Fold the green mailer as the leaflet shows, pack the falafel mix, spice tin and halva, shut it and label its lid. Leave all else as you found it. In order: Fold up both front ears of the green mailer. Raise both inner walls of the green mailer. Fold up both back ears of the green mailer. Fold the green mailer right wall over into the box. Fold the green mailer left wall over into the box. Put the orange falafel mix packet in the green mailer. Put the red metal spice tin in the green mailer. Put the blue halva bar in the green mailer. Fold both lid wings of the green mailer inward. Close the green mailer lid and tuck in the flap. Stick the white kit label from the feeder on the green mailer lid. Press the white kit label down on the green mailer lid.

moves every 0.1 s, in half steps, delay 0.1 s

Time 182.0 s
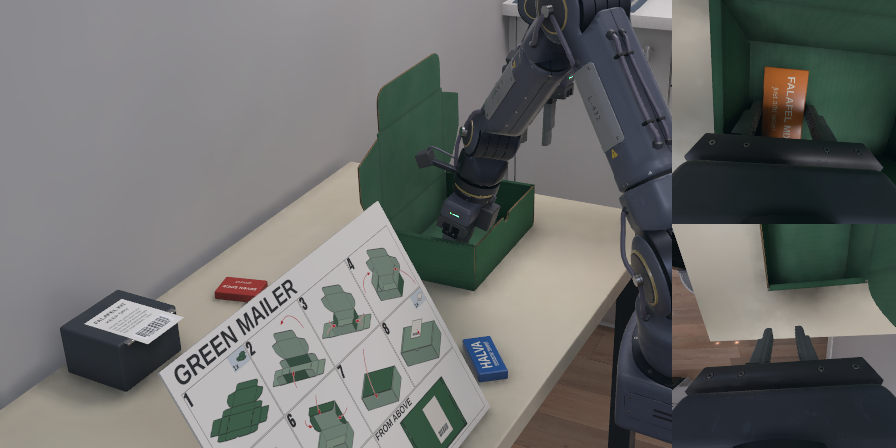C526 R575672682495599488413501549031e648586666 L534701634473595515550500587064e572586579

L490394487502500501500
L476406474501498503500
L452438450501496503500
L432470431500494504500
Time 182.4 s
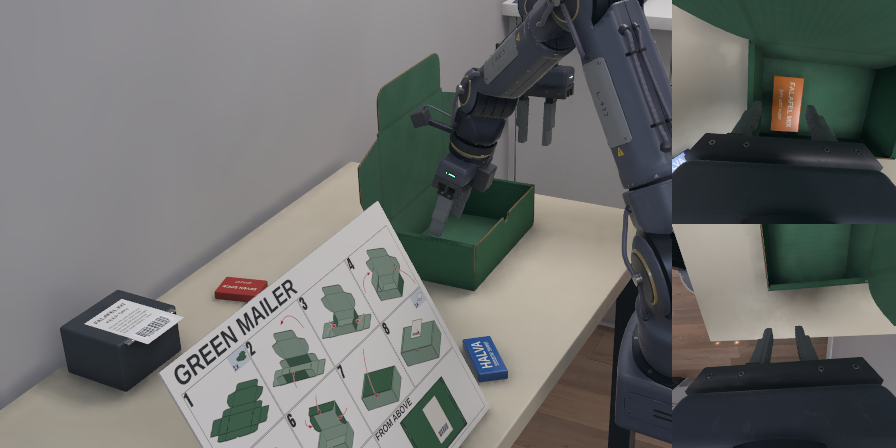C526 R575672682495599488413501549031e648586667 L532682632472595516550500587064e573577566

L422488419502492505500
L422492419502492505500
L420498423502492505500
L417508430502492505500
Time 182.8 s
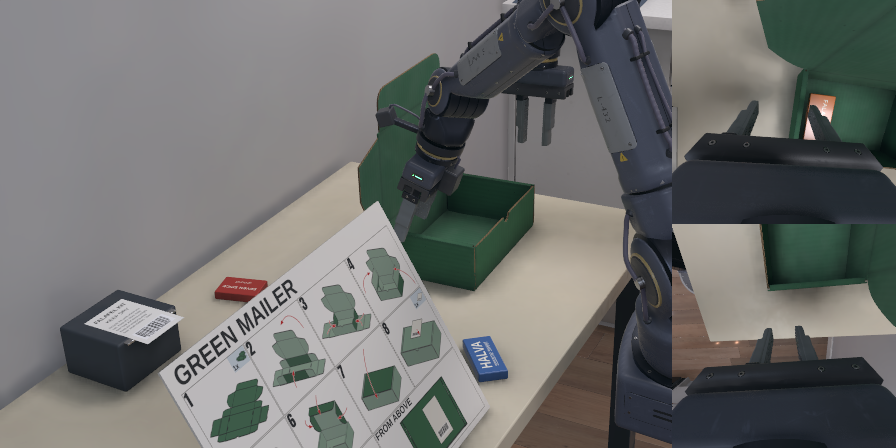C526 R575672682495599488413501549031e648586667 L514677614468594516545500590072e567575553

L409518440502492505500
L406522456502492505500
L401526482503492508500
L397524509503492508500
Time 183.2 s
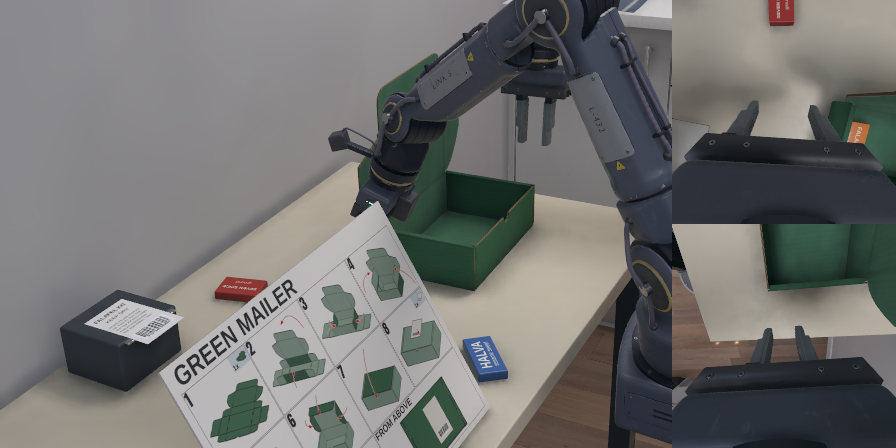C526 R575672682495599488413501549031e648586667 L494681603464592515539500592072e558579553

L399522530502492505500
L401520541502492505500
L405520547503494508500
L406518550503494508500
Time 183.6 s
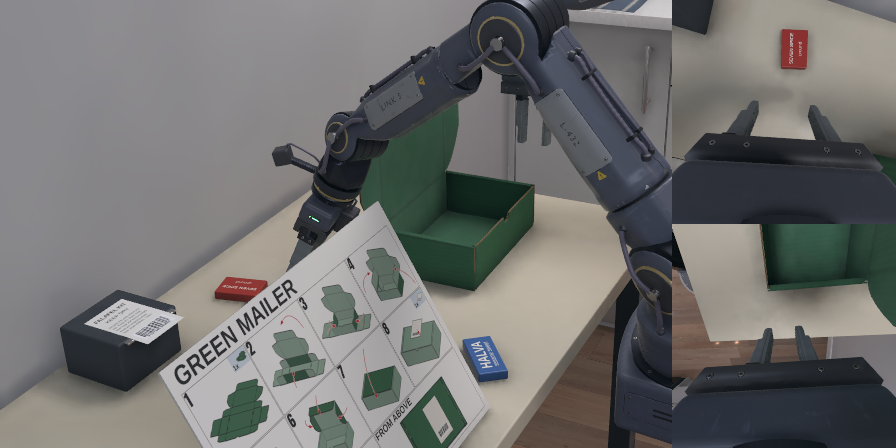C526 R575672682495599488413501549031e648586666 L472687610459590514534501594072e546591563

L406518550502492505500
L412518546502492505500
L446512528503496503500
hold
